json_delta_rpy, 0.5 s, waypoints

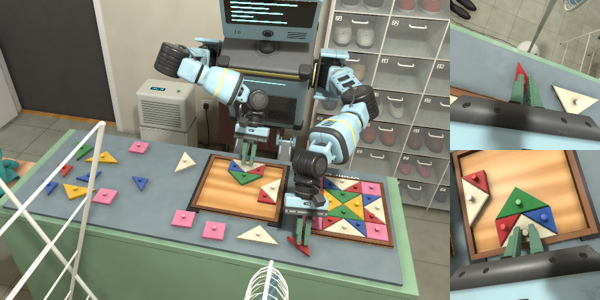R 475 6 45, 50 -1 -87, -3 -100 0, 16. L 771 213 43, 49 6 -87, 13 -99 1, 7. Base. Camera 1488 163 858, -78 -18 -60, -24 97 1

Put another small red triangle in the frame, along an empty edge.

{"right": {"position": {"x": -0.1, "y": -7.3, "z": 31.0}, "rotation": {"roll": 0.0, "pitch": 0.1, "yaw": 0.0}}, "left": {"position": {"x": -4.1, "y": -5.4, "z": 31.5}, "rotation": {"roll": 0.1, "pitch": 0.1, "yaw": -0.2}, "grip": 0.04}, "base": {"forward": 0.1, "left": 0.1, "turn_left": 0.0}}
